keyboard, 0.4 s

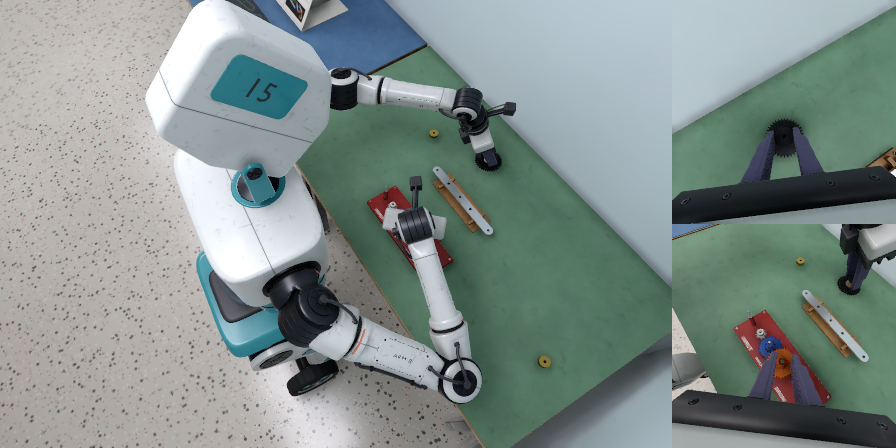R 129 973 468, 11 88 46, 97 0 -23, 26. L 364 1029 692, 43 90 5, 11 0 -99, 32. Base. Camera 1056, -6 90 43, 100 7 0

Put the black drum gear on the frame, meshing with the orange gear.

R> d39 r27 s3 k3 e24 j4 z44 L> x32
